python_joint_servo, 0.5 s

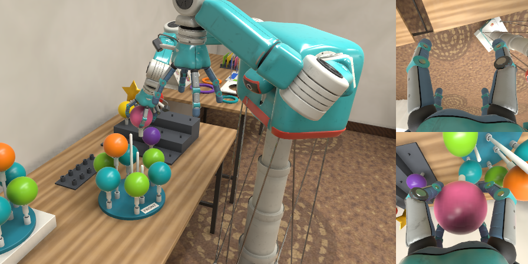R joints 75 44 -84 101 -117 86 -105, 488 -211 1045, 25 -26 -93, 97 4 25, 81, tips 0 -51 123, 47 0 123, 0 44 123, -47 0 123. L joints 78 69 -43 98 -79 116 -41, 439 331 1323, 0 0 -100, 0 -100 0, 126, tips 0 73 123, 73 0 123, 0 -73 123, -73 0 123. Torso joints 628. Base. Camera 622 1058 1602, -25 -87 -43, -97 25 7
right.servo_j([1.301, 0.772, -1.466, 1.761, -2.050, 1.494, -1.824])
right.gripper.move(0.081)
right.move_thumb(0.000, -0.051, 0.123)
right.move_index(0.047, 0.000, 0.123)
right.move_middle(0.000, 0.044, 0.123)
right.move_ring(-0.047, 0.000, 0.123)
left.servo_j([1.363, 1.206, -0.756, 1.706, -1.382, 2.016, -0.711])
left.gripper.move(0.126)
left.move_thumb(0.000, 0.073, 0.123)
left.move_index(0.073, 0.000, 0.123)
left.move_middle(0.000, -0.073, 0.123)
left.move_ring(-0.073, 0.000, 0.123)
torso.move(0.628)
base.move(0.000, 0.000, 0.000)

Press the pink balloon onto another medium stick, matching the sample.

right.servo_j([1.317, 0.619, -1.484, 1.627, -2.070, 1.472, -1.866])
right.gripper.move(0.067)
right.move_thumb(0.000, -0.039, 0.123)
right.move_index(0.025, 0.002, 0.120)
right.move_middle(0.000, 0.024, 0.120)
right.move_ring(-0.024, 0.002, 0.119)
left.servo_j([1.362, 1.206, -0.756, 1.706, -1.381, 2.016, -0.712])
